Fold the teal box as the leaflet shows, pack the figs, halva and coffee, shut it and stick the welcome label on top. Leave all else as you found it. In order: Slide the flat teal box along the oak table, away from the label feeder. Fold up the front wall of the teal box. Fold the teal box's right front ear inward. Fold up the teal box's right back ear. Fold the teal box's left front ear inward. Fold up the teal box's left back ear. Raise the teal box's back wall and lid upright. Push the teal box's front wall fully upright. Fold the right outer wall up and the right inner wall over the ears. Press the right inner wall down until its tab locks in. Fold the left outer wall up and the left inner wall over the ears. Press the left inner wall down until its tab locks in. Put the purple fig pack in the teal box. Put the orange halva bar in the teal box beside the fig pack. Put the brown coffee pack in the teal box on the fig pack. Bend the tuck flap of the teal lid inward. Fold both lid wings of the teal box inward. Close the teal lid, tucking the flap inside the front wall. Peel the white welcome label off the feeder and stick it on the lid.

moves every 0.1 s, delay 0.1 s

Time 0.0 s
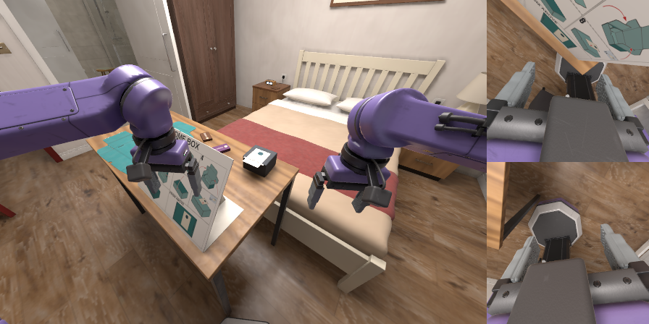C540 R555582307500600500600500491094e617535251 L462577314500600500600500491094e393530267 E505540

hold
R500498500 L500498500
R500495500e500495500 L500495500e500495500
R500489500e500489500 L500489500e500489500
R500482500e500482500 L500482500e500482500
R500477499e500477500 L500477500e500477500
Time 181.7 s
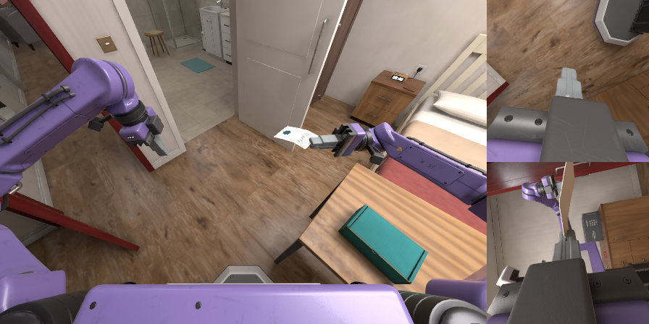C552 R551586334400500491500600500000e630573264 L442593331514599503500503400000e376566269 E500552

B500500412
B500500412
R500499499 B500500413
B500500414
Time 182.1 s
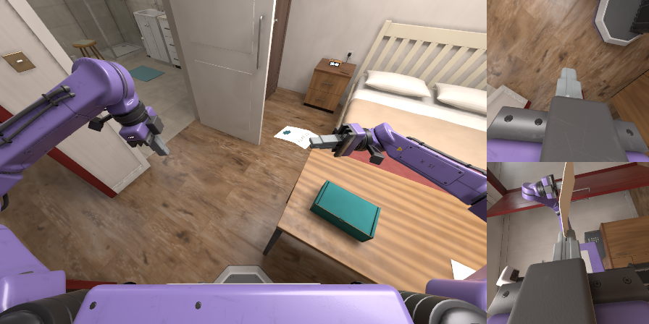C552 R551586334400500491500600500000e630573264 L442593331514599503500503400000e376566269 E500552

B500500415
B500500416
B500500418
B500500420
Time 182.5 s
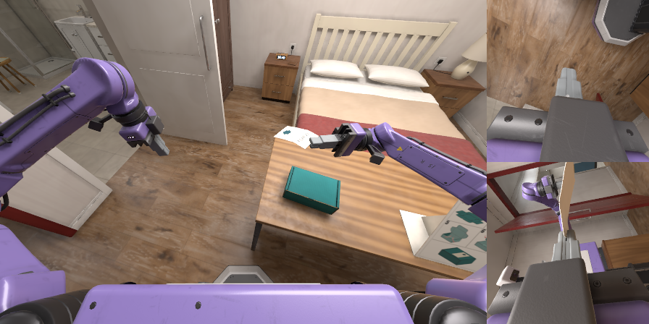C552 R551586334400500491500600500000e630573264 L442593331514599503500503400000e376566269 E500552

B500500422
B500500425
B500500427
B500500430
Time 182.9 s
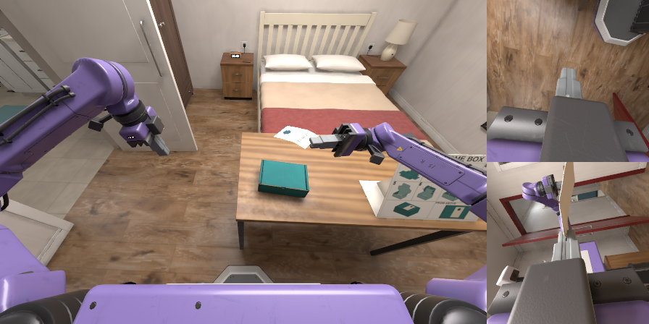C552 R551586334400500491500600500000e630573263 L442593331514599503500503400000e376566270 E500552

B500500433
B500500436
R499500500 B500500439
B500500443
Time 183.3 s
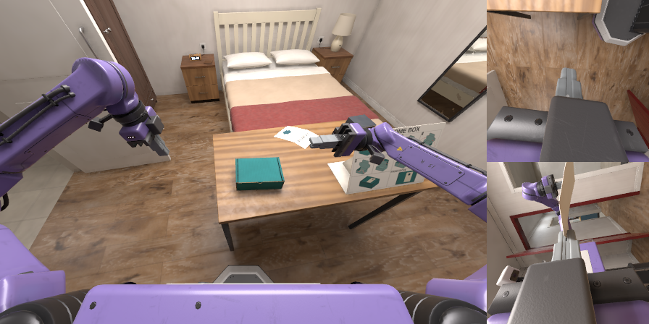C552 R551586334400500491500600500000e631573263 L442593331514599503500503400000e377566270 E500552

B500500447
B500500451
L499500499 B500500454
B500500458
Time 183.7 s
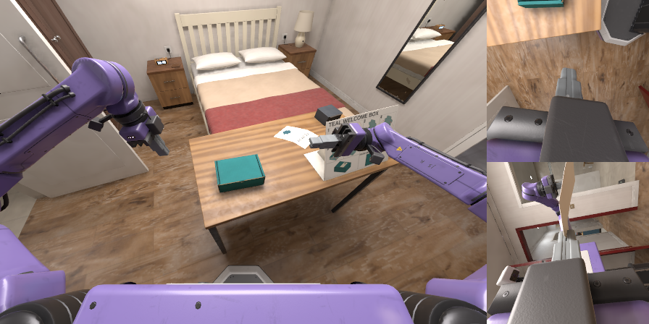C552 R551586334400500491500600500000e631573262 L442593331514599503500503400000e377566271 E500552

B500501463
B500501468
R499500500 B500501472
B500501476
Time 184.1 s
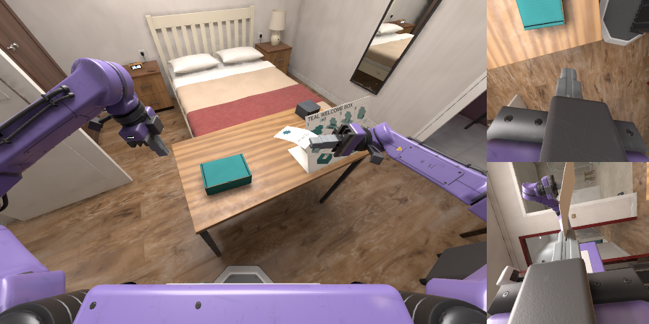C552 R551586334400500491500600500000e631573261 L442593331514599503500504400000e377566272 E500552

B500501480
R499499500 B500501485
L499500499 B500501490
B500501495
